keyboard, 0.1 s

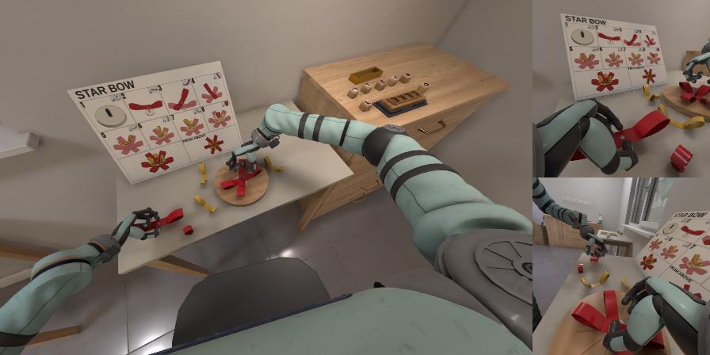R -66 490 326, -6 83 -56, -100 -1 9, 18, tips 14 18 90, 14 61 91, 5 37 62. L -293 517 166, 65 71 27, 38 0 -92, 11, tips 15 -22 91, 15 -54 92, 5 -37 57. Base. Camera 553, 3 84 54, 100 -3 0

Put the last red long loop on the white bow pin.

R> d7 r2 w1 i3 e2 L> d15 r2 w11 e4 x11 thumb 0 -1 0 index 0 1 -1 middle 0 0 -2
